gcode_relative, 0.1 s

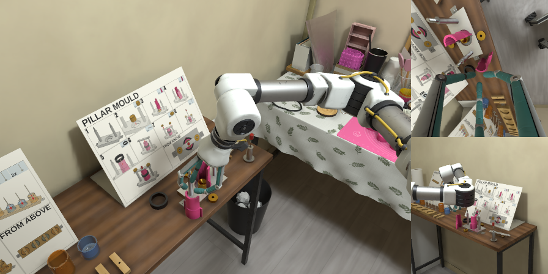R 561 -262 140, 38 6 -92, -35 93 -9, 22, tips 0 -17 200, 15 9 199, -15 8 199. Base. Camera 279 223 798, 34 -68 -65, -90 -45 0

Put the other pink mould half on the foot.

G91 G1 X0.0 Y2.1 Z-1.4 A1.9 B-0.3 C-1.8 S21.9
